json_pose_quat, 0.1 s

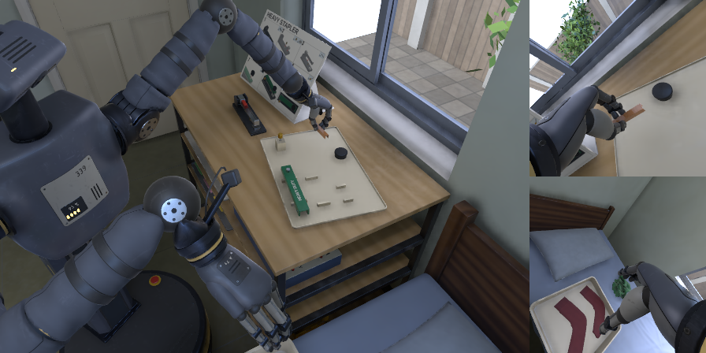R 610 -38 309, 0 0 -100, 100 0 0, 96, tips 15 -12 123, 21 106 124, 4 106 125, -13 107 122, -28 104 102. L 343 738 69, 0 0 -100, -52 -85 0, 8, tips 15 -35 124, 24 -58 126, 6 -58 125, -10 -41 57, -22 -41 52. Base. Camera 806 -273 880, -41 60 -69, 84 54 -3
{"right": {"position": [0.610, -0.038, 0.309], "rotation": [0.000, -0.707, -0.707, 0.001], "gripper": 0.096, "thumb": [0.015, -0.012, 0.123], "index": [0.021, 0.106, 0.124], "middle": [0.004, 0.106, 0.125], "ring": [-0.013, 0.107, 0.122], "little": [-0.028, 0.104, 0.102]}, "left": {"position": [0.343, 0.738, 0.069], "rotation": [0.002, -0.963, 0.271, 0.000], "gripper": 0.008, "thumb": [0.015, -0.035, 0.124], "index": [0.024, -0.058, 0.126], "middle": [0.006, -0.058, 0.125], "ring": [-0.010, -0.041, 0.057], "little": [-0.022, -0.041, 0.052]}, "base": [0.000, 0.000, 0.000]}

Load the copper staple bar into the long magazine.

{"right": {"position": [0.610, -0.038, 0.310]}, "left": {"position": [0.320, 0.735, 0.086], "rotation": [-0.001, -0.917, 0.398, 0.000], "gripper": 0.000, "thumb": [0.017, -0.048, 0.120], "index": [0.023, -0.051, 0.124], "middle": [0.006, -0.052, 0.123], "ring": [-0.010, -0.043, 0.056], "little": [-0.021, -0.041, 0.051]}}
